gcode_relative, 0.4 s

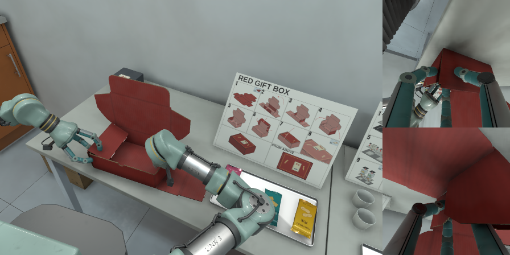R 543 -117 41, 52 16 -84, -5 99 15, 0, tips 0 -6 145, 6 7 145, -4 6 145. L 468 124 69, 18 -65 -74, 62 65 -43, 39, tips 0 27 147, 24 -15 147, -24 -14 147. Base. Camera -19 -334 746, 72 17 -67, 28 -96 6

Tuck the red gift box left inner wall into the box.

T1 G91 G1 X-0.3 Y0.1 Z1.8 A0.0 B0.0 C0.0 S39.2
T2 G91 G1 X0.0 Y0.0 Z0.0 A0.0 B0.0 C0.0 S37.0
